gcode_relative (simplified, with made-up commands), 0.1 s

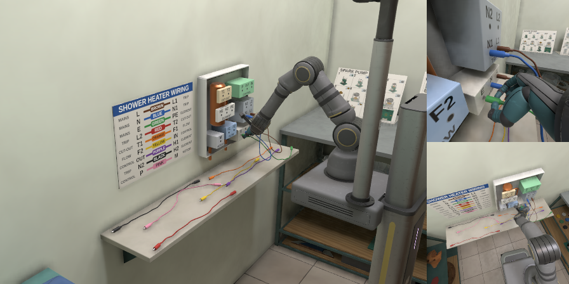R 568 -95 144, 68 3 -73, 5 -100 0, 3, tips 13 26 91, 16 44 93, 6 38 53. Base. Camera -471 1410 835, 59 -72 -37, -77 -63 1

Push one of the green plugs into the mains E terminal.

G91 G1 X0.8 Y0.3 Z-0.1 A0.0 B0.0 C-0.8 S0.0
M100 (thumb) 0.7 1.1 -0.6
M100 (index) 0.4 -1.6 -1.5
